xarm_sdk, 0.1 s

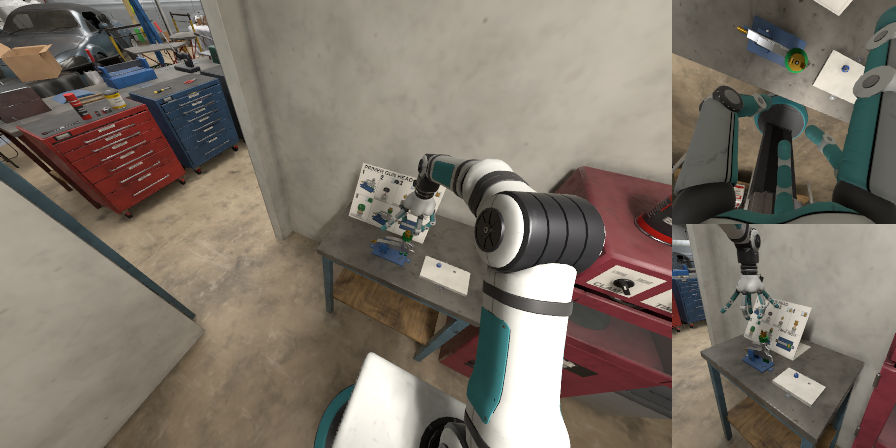R 637 233 300, 0 0 -100, -52 -86 0, 56, tips 0 -36 146, 113 -36 129, 21 29 146, -21 30 146, -109 -35 133. Base. Camera 13 225 922, 59 31 -74, 46 -89 0
arm.set_servo_cartesian([637.2, 232.8, 299.7, -179.9, 0.0, -31.1])
arm.set_gripper_position(302)
arm.move_thumb(0.0, -36.1, 146.3)
arm.move_index(113.0, -36.4, 129.1)
arm.move_middle(21.2, 29.2, 146.5)
arm.move_ring(-20.7, 29.6, 146.4)
arm.move_little(-108.7, -35.0, 133.0)
base.move(0.0, 0.0, 0.0)

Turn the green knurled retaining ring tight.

finish()
